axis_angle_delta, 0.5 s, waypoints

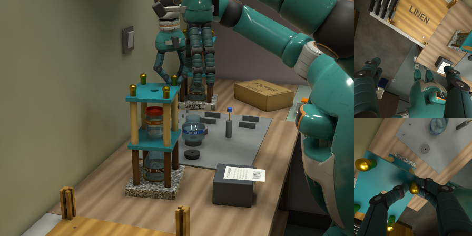R 468 -278 321, -7 -3 -100, -97 -24 7, 10, tips 0 -15 145, 12 11 146, -12 13 147. L 492 187 469, 0 0 -100, 0 -100 0, 126, tips 0 75 145, 12 -74 147, -12 -74 147. Base. Camera 671 1088 703, -14 -93 -34, -99 16 -1

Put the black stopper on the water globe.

right position: 0.0 0.0 0.5; gripper: 2.4; thumb: 0.0 -0.6 0.1; index: 0.0 0.9 0.0; middle: 0.0 0.8 0.0
left position: 0.0 0.0 0.0
base: 0.0 0.0 0.0
